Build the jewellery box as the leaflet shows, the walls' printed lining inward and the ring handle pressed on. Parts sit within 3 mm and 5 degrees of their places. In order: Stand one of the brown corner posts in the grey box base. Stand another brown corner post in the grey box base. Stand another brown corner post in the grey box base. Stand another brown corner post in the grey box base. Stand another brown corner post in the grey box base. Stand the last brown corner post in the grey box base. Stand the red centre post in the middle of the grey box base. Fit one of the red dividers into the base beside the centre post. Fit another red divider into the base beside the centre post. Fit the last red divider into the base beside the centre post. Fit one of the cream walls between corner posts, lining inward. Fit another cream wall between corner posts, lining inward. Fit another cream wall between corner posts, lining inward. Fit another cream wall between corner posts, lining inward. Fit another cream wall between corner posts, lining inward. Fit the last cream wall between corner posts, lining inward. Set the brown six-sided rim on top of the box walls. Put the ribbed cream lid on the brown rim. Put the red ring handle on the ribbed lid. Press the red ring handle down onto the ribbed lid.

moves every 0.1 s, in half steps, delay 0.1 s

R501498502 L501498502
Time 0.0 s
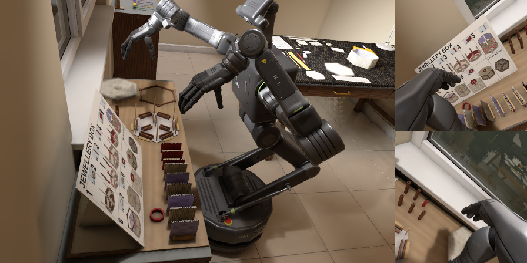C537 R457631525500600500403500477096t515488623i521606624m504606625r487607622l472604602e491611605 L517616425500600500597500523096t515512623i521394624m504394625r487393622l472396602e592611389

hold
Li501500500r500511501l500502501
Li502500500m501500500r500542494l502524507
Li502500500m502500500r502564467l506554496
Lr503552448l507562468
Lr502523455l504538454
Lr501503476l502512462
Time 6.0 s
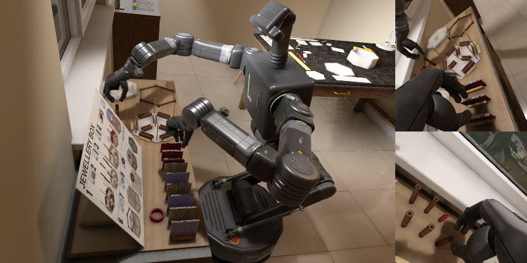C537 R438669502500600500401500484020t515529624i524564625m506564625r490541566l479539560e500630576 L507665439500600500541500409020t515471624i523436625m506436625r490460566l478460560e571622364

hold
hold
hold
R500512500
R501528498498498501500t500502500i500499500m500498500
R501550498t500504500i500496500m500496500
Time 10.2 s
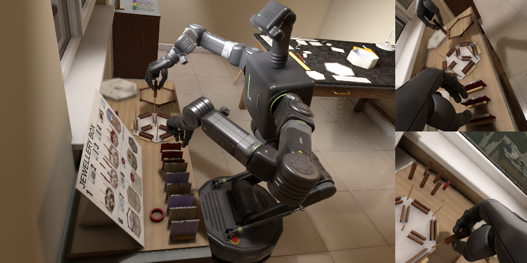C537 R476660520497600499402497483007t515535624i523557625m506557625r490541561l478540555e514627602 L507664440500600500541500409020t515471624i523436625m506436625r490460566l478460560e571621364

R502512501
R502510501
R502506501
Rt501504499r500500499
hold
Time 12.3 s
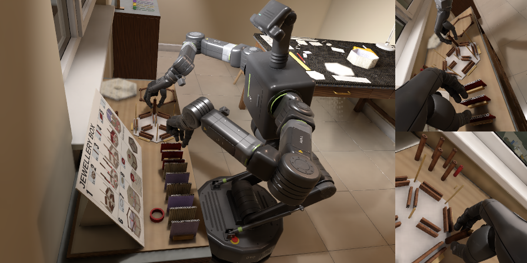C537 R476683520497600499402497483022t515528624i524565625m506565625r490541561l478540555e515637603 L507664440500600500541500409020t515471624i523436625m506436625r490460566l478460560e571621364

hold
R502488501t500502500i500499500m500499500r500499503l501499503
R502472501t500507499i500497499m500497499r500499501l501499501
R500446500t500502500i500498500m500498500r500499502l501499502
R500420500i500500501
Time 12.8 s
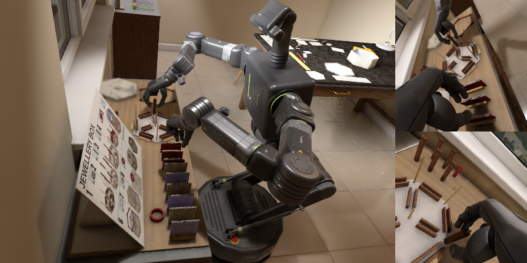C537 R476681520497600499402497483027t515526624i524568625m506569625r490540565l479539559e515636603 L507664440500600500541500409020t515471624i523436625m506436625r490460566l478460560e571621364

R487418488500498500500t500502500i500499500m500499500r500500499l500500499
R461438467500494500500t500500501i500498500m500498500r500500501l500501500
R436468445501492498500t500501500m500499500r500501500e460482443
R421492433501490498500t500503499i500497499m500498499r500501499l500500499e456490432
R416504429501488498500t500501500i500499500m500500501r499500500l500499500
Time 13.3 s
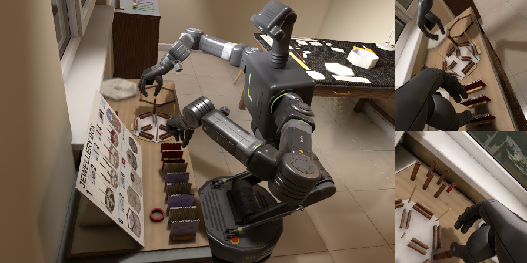C537 R467666513498600500402498479023t515528624i524566625m506566625r490540566l479539559e508629593 L507665440500600500541500409020t515471624i523436625m506436625r490460566l478460560e571621364

R416508429501488498500t500504499i500498500m500498500r500500499l500500499
R418508430500488500500r500500498l500501498
R419510432500488500500t499499500i500499500r500500501l500500501
R429508441500490500500t500501500i500499500m500498500r500500501l500500501
R446506456500494500500t500498501i500501500m500500501r500500502
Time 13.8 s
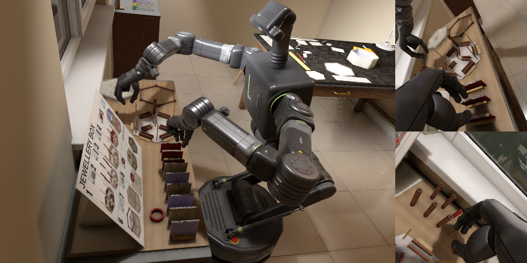C537 R448668497500600500405500470017t515532623i524564625m506564625r490541564l478540558e501630578 L507664440500600500541500409020t515471624i523436625m506436625r490460566l478460560e571621364

R468502475498496501500r500500501
R488500491i500501500m500501500e497496487
hold
R501498502
hold
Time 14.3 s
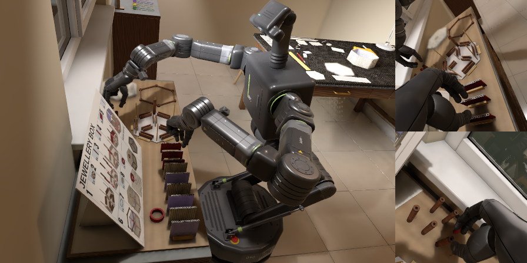C537 R440669490500600500406500467020t515530624i524564625m506564625r490540566l478539559e499630570 L507664440500600500541500409020t515471624i523436625m506436625r490460566l478460560e572621364

hold
hold
R502512501
R504528499502500501500t500503500i500498500m500497500
R504550499t500505500i500496500m500495500
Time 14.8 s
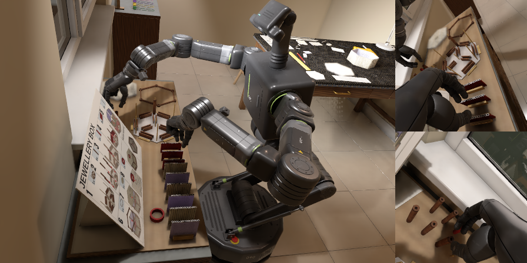C537 R440670490500600500406500467020t515530624i524564625m506565625r490540566l478539559e499631570 L507664439500600500541500409020t515471624i523436625m506436625r490460566l478460560e572621364

R502558501i500496500m500495500
R501558502t500504500i500496500m500495500
R501544502t500504500i500496500m500495500
R501524502t500504500i500495500m500495500
Rt500499500i500495500m500499500
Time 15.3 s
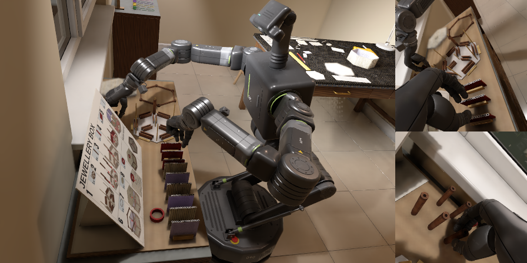C537 R440683490500600501406500467009t515535625i524559625m506558626r490540566l478539559e499637569 L507664439500600500541500409020t515471624i523436625m506436625r490460566l478460560e572621364

Rt500504499i500499500m500499499r500500499
Rt500506498i499500499m500499499r500500497l501500498
Rt500508498i499499499m500497499
Rt500506498r500500497l501500497
Rr500500497
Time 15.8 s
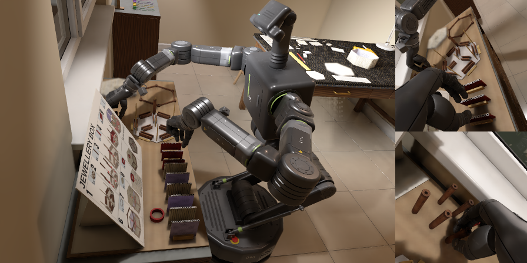C537 R440684490500600501406500467006t515536624i524558625m506557625r490540564l479539557e499638569 L507664439500600500541500409020t515471624i523436625m506436625r490460566l478460560e572621364

R502488501r500501498l500501498
R502472501
R502448501
R503426503e496460499
R511412505e497452503
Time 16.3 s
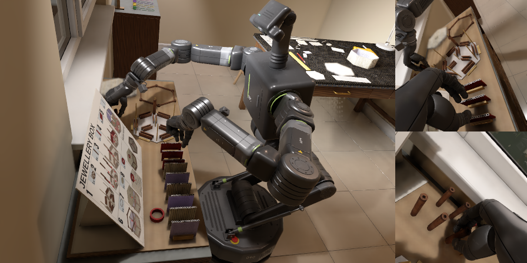C537 R440678490500600501406500467006t515536624i524558625m506556626r490541561l479540555e499634569 L507664439500600500541500409020t515471624i523436625m506436625r490460566l478460560e572621364

R522410510e501454511
R545422518e506464524
R569438529e512472541
R587460536e516484554
R599478542t501505499i500497499r500500499e519492559
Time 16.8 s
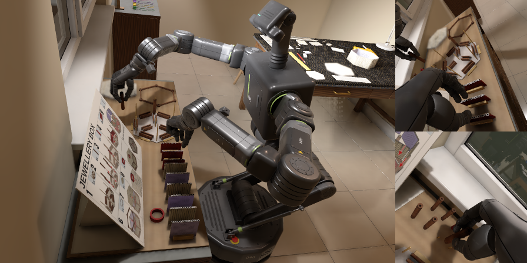C537 R448660493500600500406500467006t515536624i524558625m506556626r490541561l479540555e500626574 L507664439500600500541500409020t515471624i523436625m506436625r490460566l478460560e572621364

R604494543501500498500l500500499e522498562
R607500542
R607500542
R609504542
R607504542
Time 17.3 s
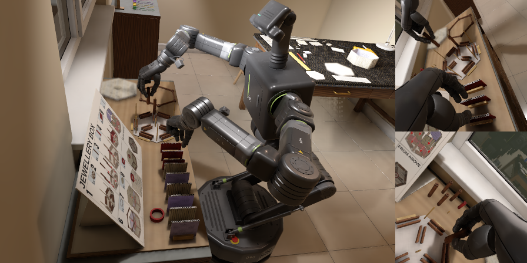C537 R473658502499600500406499467006t516536624i524558625m506556626r490541560l478540554e505625588 L507664440500600500541500409020t515471624i523436625m506436625r490460566l478460560e572621364

R605502541e522494539
R590502535e519490530
R567500527
R541500516
R519500507
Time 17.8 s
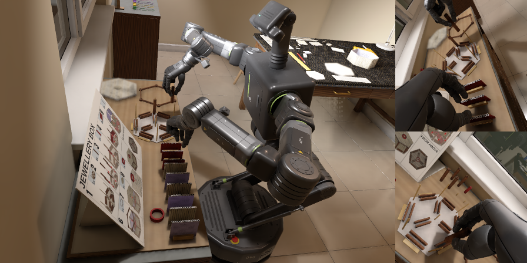C537 R496659511499600500406500467006t516536624i524558625m506556626r490541560l478540554e510624597 L507664440500600500541500409020t515471624i523436625m506436625r490460566l478460560e571622364

hold
R502498501
hold
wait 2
R502500501
R504504501497500503500
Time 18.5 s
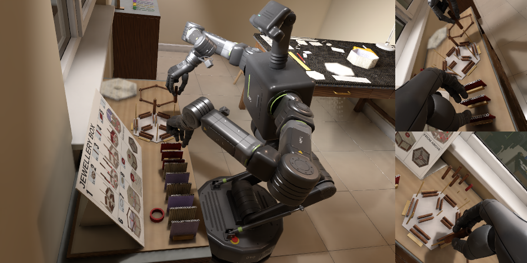C537 R498659512500600501406500467006t516536624i524558625m506556626r490541560l478540554e511624598 L507664440500600500541500409020t515471624i523436625m506436625r490460566l478460560e571622364

R504508501496500505500
R503510503
R501510502
R501510502
R502510501
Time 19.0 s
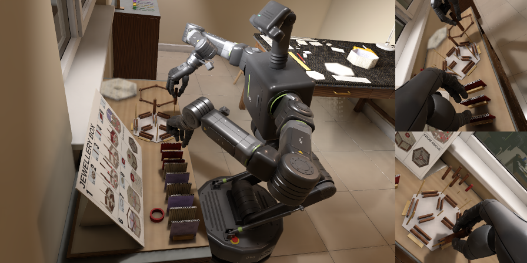C537 R498661512498600499406498467006t516536624i524558625m506556626r490541560l478540554e511626599 L507664440500600500541500409020t515471624i523436625m506436625r490460566l478460560e571622364

R502508501
hold
hold
hold
R501518502
R501542502
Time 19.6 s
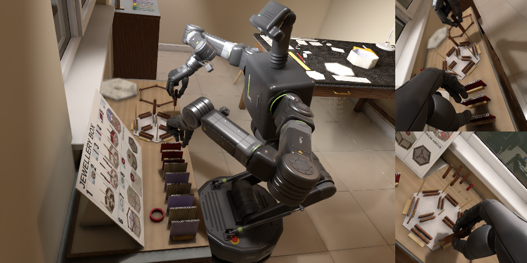C537 R498663512498600499406498467006t516536624i524558625m506556626r490541560l478540554e511627599 L507664440500600500541500409020t515471624i523436625m506436625r490460566l478460560e571622364

R502566501
R502576501
R502572501e505538504
R502558501t499504499
R502536501t500501500i500499500m500499500
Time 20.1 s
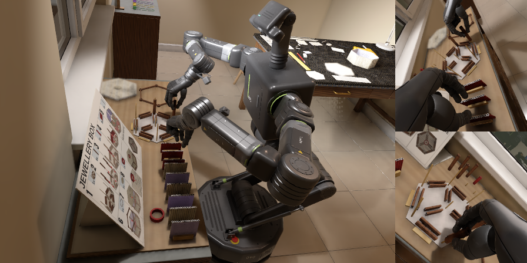C537 R498679512498600499406498467006t516536625i524558625m506556626r490541560l478540554e512636600 L507664440500600500541500409020t515471624i523436625m506436625r490460566l478460560e571621364

R502518501t500499500i500501500m500501500
Rt500499500i500502500m500502500
Rt500498500i500502500m500502500
Rt500498500i500503500m500503500
Rt500495500i500506500m500507500r500500501l500500501
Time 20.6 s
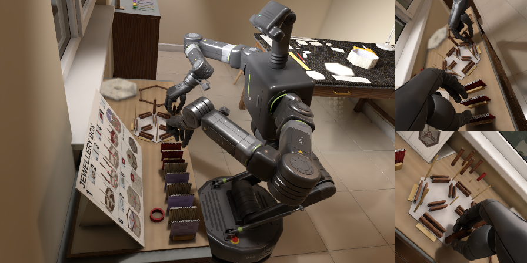C537 R498683512498600499406498467009t515534625i524559625m507558626r490541560l478540554e513638600 L507664440500600500541500409020t515471624i523436625m506436625r490460566l478460560e571621364

Rt500490500i500511500m500511500r500500502l500500502
Ri500508500m500510500r500500503l500500503
Rr500500503l500500502
Rl500500502
Rt500502500i499499500m500499500r500499503l501499503
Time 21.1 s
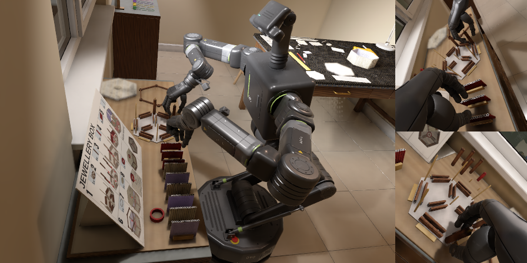C537 R498683512498600499406498467030t515524625i524569625m507570626r490541563l478540557e513638600 L507664440500600500541500409020t515471624i523436625m506436625r490460566l478460560e571621364

R501486502t500503500i499497500m500497500
R501466502t500508499m500497499r500500501l501499500
R500436500t500504500m500497500l500499500
R497412497t500502499m500498499
R474416482500496500500t500504499i500498499m500497499r500500498l500500499e488450484
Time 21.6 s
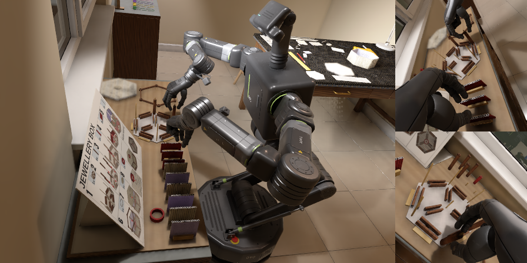C537 R498675512498600499406498467022t515530624i523567625m507567625r490540566l479539559e512635600 L507664440500600500541500409020t515471624i523436625m506436625r490460566l478460560e571621364

R440446463500490500500t500501500i500499500m500499500r500500501l500501500
R411480447501486498500t500504500i500498500m500498500r500500499l500501499
R398500441501486498500t500502499r500500498l500501498
R397506438500486500500t500498500m500499500r500500501l500500501
R397508438499486502500e471504440
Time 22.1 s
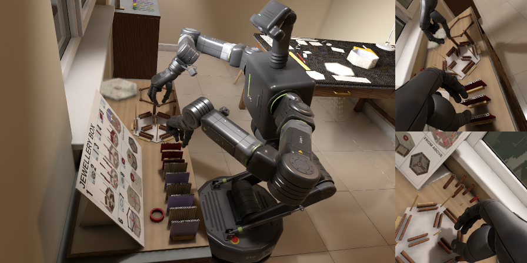C537 R480666501499600500409499459016t516534623i523564625m506564625r490540564l478540558e507629592 L507665440500600500541500409020t515471624i523436625m506436625r490460566l478460560e571621364

R395508438499486502500
R395508438500486500500
R397508438500486500500
R399508439499486502500
R414506450499488502500
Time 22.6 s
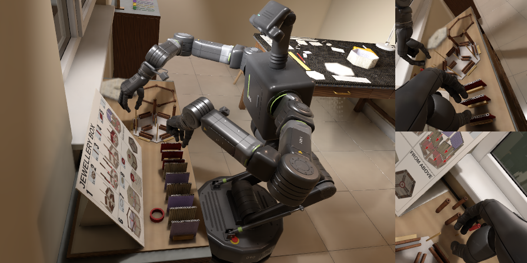C537 R454668486501600500415501448019t515530624i523564625m506564625r490540566l478539560e500630575 L507664440500600500541500409020t515471624i523436625m506436625r490460566l478460560e571621364

R435506464499492502500e489500441
R462502479
hold
R498500499
hold
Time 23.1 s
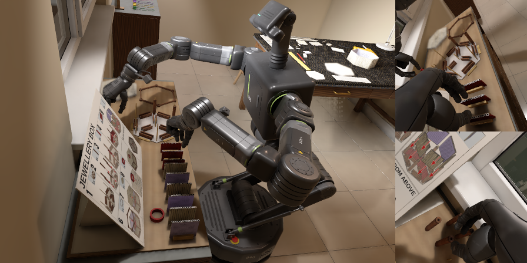C537 R442669479500600500417500444019t515530624i523564625m506564625r490540566l478539560e498631563 L507664439500600500541500409020t515471624i523436625m506436625r490460566l478460560e572621364

hold
R502512501500498500500
R502528501t500501500i500498500m500498500
R502550501t500504500i500496500m500496500
R501560502i500496500m500496500
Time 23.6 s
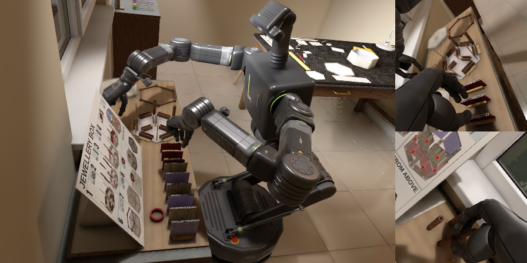C537 R442673478500600500418500443018t515530624i523563625m506563625r490540566l478539560e498632563 L507664439500600500541500409020t515471624i523436625m506436625r490460566l478460560e572621364

R501556502i500496500m500496500
R501544502t500503500i500495500m500495500
R501524502t499503500
Rt499503500i500495500m500495500
Rt500501500i500499500m500499500
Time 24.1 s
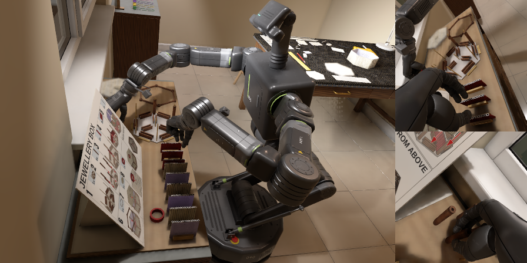C537 R442684478500600500418500443008t515535624i523557626m507557625r490540566l478539560e498639563 L507664439500600500541500409020t515471624i523436625m506436625r490460566l478460560e571621364

Rt501505498i500498499m500499499r500500498l501500498
Ri500499499r500500497
Rt501507498i500497499m500497499l501500497
Rt500505499r500500497
R502486501r500500497l500500498
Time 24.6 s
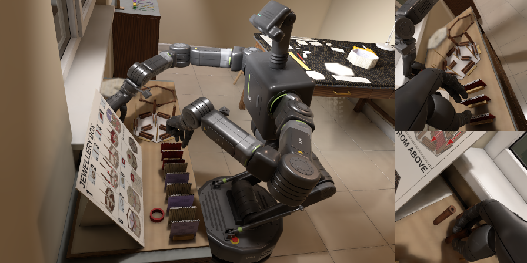C537 R442684478500600500418500443006t516536624i524557625m507557625r491540563l479539557e498639563 L507664439500600500541500409020t515471624i523436625m506436625r490460566l478460560e572621364

R502466501t500504499l500501498e498480499
R504440501r499501498e498466501
R505416504e498456501
R519404505e499454504
R537406508e502456515
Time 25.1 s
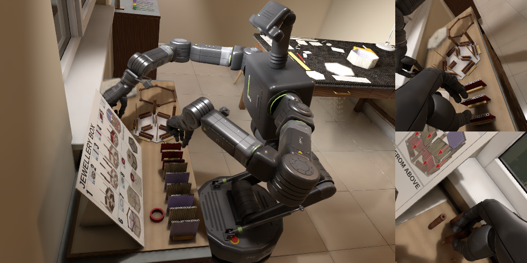C537 R443672478500600500418500443006t515535624i524556625m507556625r490541560l479540555e498633563 L507664439500600500541500409020t515471624i523436625m506436625r490460566l478460560e572621364

R565424514e505464528
R594448520e508476539
R614472523t501506499i499497499m499497499e511486549
R624488524e512492547
R626500524e510498538
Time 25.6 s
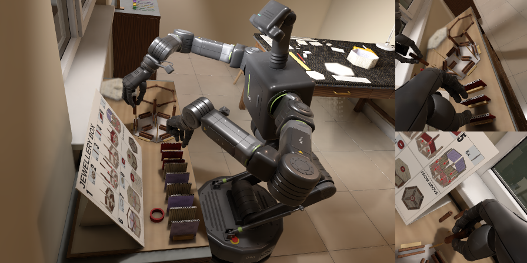C537 R466658482499600500418499443006t516535624i524556625m506556626r490541560l479540555e500625573 L507664440500600500541500409020t515471624i523436625m506436625r490460566l478460560e572621364

R626504524e509498534
R624502524e508496525
R623500521e505492514
R609500519e502492507
R585502517e501494498
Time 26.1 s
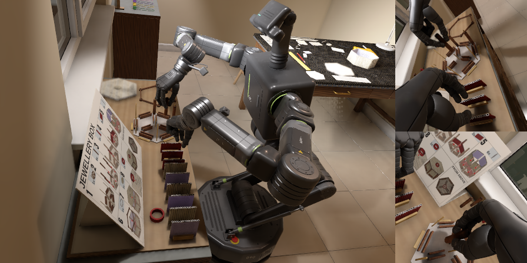C537 R493658487499600500418499443006t516535625i524556625m506556625r490541560l479540555e501624579 L507664440500600500541500409020t515471624i523436625m506436625r490460566l478460560e571621364

R553500510e499498498
Re499498498
R508498502t501505499
R501498502501500498500
hold
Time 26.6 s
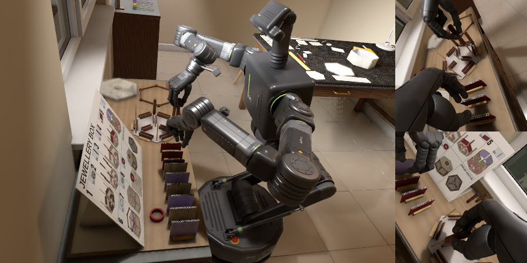C537 R502659489500600500418500443006t516535625i524556625m506556625r490541560l479540555e501623579 L507664439500600500541500409020t515471624i523436625m506436625r490460566l478460560e571621364

hold
R502500501
R502502499501500498500
R502506499503500497500
R502510501
R502512501
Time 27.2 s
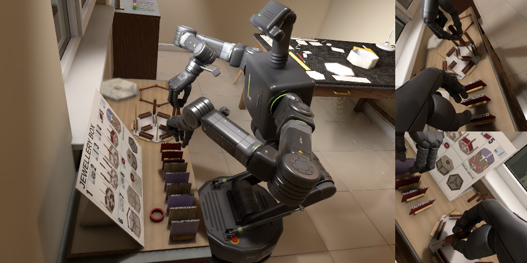C537 R502660488502600501418502443006t516535625i524556625m506556625r490541560l479540555e501623578 L507664440500600500541500409020t515471624i523436625m506436625r490460566l478460560e571621364

R502510501
R501510502
R501510502
hold
hold
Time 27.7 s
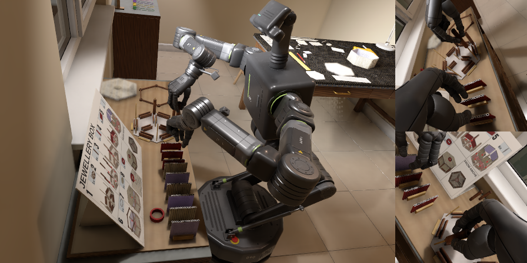C537 R502663488502600502418503443006t516535625i524556625m506556625r490541560l479540555e501625578 L507664439500600500541500409020t515471624i523436625m506436625r490460566l478460560e571621364

hold
R501518502
R501542502
R501568502
R501576502t500505498
